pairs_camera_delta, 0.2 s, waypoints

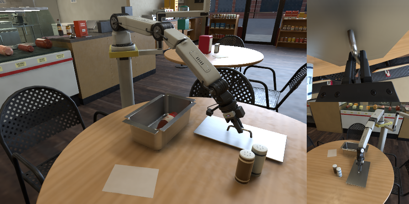R 341 106 777, 51 85 15, 57 -46 68, 7. Camera 475, -3 -90 -43

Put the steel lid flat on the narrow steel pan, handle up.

position x=+14 y=-28 z=-25 rotation rx=+0.0 ry=-0.2 rz=-0.1 grip=-7
